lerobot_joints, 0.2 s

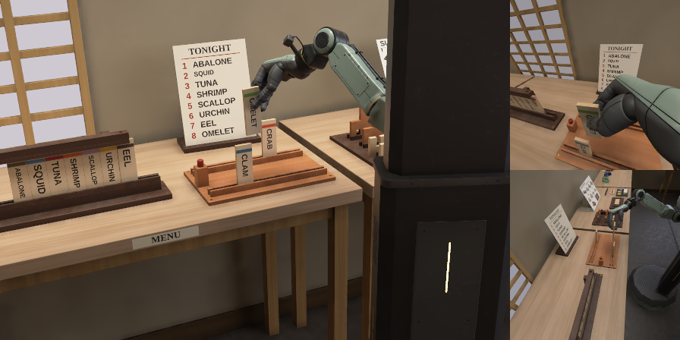R joints -31 -3 123 25 -72 25, 426 367 241, -20 60 -77, 93 37 5, 4, tips 19 42 149, 26 64 151, 5 65 149, -16 59 146. Torso joints 826. Camera -1300 333 757, 92 2 -38, 1 -100 -4
{"j1.pos": -30.9, "j2.pos": -2.8, "j3.pos": 123.3, "j4.pos": 24.8, "j5.pos": -72.0, "j6.pos": 24.7, "grip.pos": 3, "thumb_x.pos": 18.9, "thumb_y.pos": 41.9, "thumb_z.pos": 148.8, "index_x.pos": 26.2, "index_y.pos": 63.9, "index_z.pos": 150.5, "middle_x.pos": 5.2, "middle_y.pos": 65.5, "middle_z.pos": 149.2, "ring_x.pos": -16.3, "ring_y.pos": 59.0, "ring_z.pos": 145.7, "t1.pos": 825.8}

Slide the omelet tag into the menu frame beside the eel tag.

{"j1.pos": -38.0, "j2.pos": 0.3, "j3.pos": 118.4, "j4.pos": 19.7, "j5.pos": -68.0, "j6.pos": 30.0, "grip.pos": 0, "thumb_x.pos": 21.7, "thumb_y.pos": 61.6, "thumb_z.pos": 141.6, "index_x.pos": 26.2, "index_y.pos": 50.2, "index_z.pos": 145.4, "middle_x.pos": 5.6, "middle_y.pos": 61.2, "middle_z.pos": 147.0, "ring_x.pos": -16.2, "ring_y.pos": 59.4, "ring_z.pos": 145.0, "t1.pos": 825.8}
